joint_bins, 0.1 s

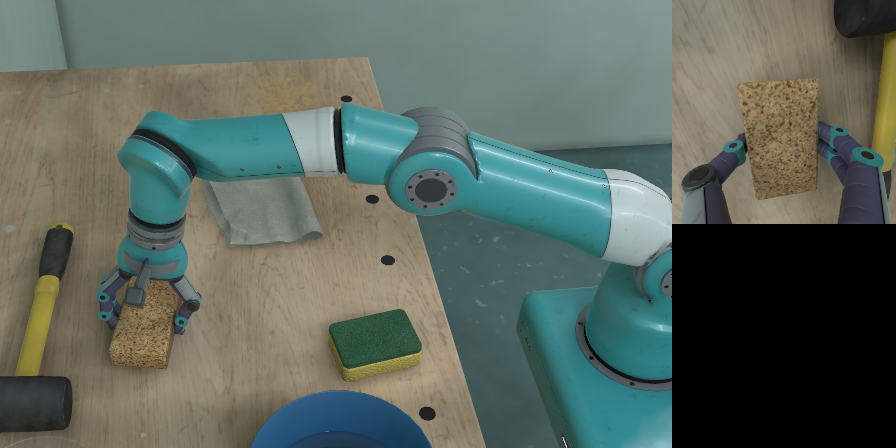R joints 9 63 35 -19 86 -24, 635 -68 37, 17 7 -98, 97 -19 15, 57, tips 0 -37 122, 10 34 123, -10 34 123. Torso joints 533. Camera 553 650 840, -13 -72 -68, -99 14 4

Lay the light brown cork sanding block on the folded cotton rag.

132 122 134 128 129 122 102 128 128 128 128 128 128 128 128 128 128
